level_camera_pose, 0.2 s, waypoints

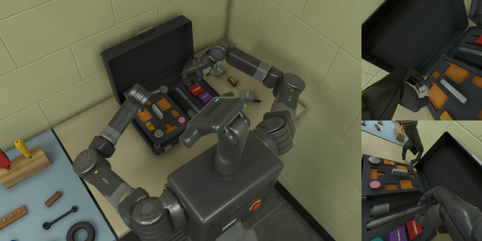R 52 1117 980, 0 100 0, -99 0 15, 20, tips 15 29 124, 23 65 125, 6 64 125, -10 40 66, -21 39 59. L -173 1142 869, 0 100 0, 34 0 -94, 27, tips 15 -23 124, 24 -65 125, 7 -66 125, -10 -41 57, -22 -41 51. Base. Camera 1268, 0 82 57, 100 0 0
R513779495500600500401500515020t500500500i500500500m500500500r500500500l500500500 L457785467500600500534500406027t500500500i500500500m500500500r500500500l500500500 B500500500

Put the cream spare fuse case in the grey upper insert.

L462788480500600500553500415012t502481495i498511497m499508497r500499499l501501500
